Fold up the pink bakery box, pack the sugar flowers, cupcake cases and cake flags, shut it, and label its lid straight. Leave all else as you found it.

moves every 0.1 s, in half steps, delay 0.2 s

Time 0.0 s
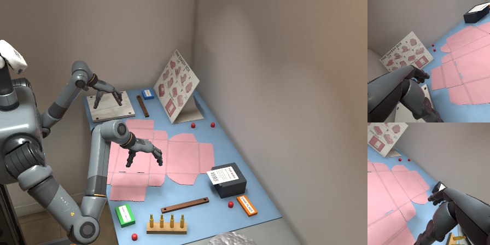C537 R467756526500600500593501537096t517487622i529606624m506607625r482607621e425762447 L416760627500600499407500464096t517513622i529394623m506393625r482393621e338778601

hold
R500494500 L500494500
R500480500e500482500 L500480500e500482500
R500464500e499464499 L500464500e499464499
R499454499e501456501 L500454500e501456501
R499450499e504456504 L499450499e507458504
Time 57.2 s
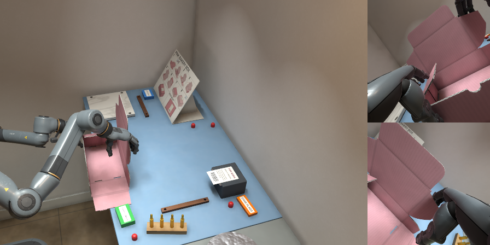C537 R443750534501600500589500545073t517502624i528591625m506591624r483592621e380737451 L402777585549586515424550458096t517509622i529394624m506393625r482393621e273764583

Ri500501500
hold
hold
hold
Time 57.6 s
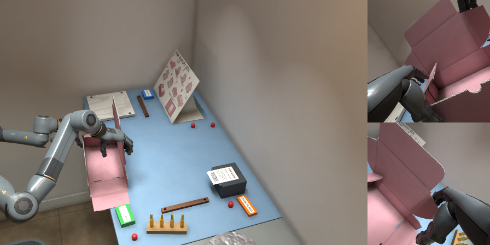C537 R439750533500600499589500545073t517502624i528590624m506591624r483592621e379738449 L402777585549586515424550458096t517509622i529395624m506393625r482393621e273764583

R501500501 Li499504501
hold
R501502501
Lt501499501
hold
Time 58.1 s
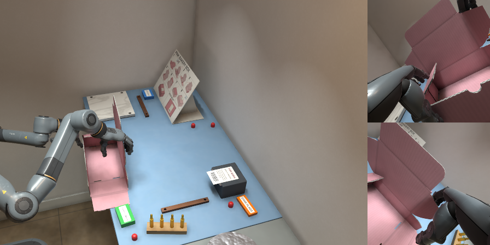C537 R439750534500600499589500545073t517502624i528591624m506591624r483592621e379738449 L402777585549586515424550458096t517509622i529394623m506393625r482393621e273764583

hold
Lt501498500
hold
hold
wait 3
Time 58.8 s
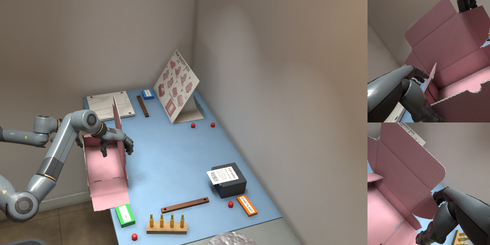C537 R440750534500600499589500545073t517502624i528592625m506591624r483592621e379738449 L402777585549586515424550458096t517509622i529394623m506393625r482393621e273764583

Ri500500501
hold
hold
Ri500499500
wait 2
L500502500
Ri500499500 Li499506502
Li499507502
Li499508502
Li499509502
hold
Li499509503
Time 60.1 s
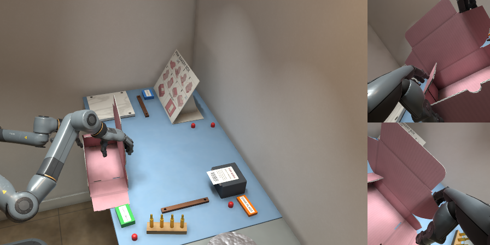C537 R440750534500600499589500545073t517502624i528591625m506591624r483592621e379738449 L402777585549586515424550458096t517509622i529396624m506393625r482393621e273764583

Li499511503
Ri500499500
Li499509502
hold
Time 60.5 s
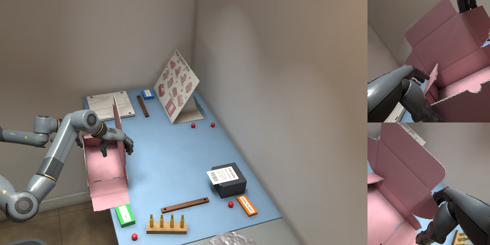C537 R440750534500600499589500545073t517502624i528591625m506591624r483592621e379738449 L402777585549586515425550458096t517509622i529399625m506393625r482393621e273764583

L504502496503504506500
L513500487506516514500
L520498483510522521500
L520496483511522525500
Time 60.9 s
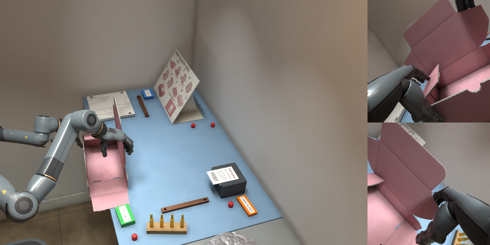C537 R439750534500600499589500545073t517502624i528591625m506591624r483592621e379738449 L403778584547587515422549461096t518510622i528401625m506393625r482393621e274764583

L515496484511518528500i499504501
Ri500501500 L507498490514512531500i500502500
R499500501 L501500496516506532500i500501500
L501500499516504532500t499501501i500500499
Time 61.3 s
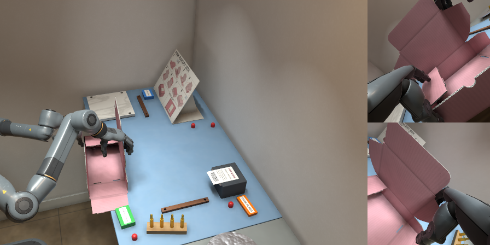C537 R440750534500600499589500545073t517502624i528591625m506591624r483592621e379738449 L405777581532593517409535477094t518509622i528404626m506393625r482393621e283764591

L501498501513508532500t499504500i500502500
L501494504510516530500i500503501
L501492510507524527500e540484531
L501490513504526527500i499504502e537480534
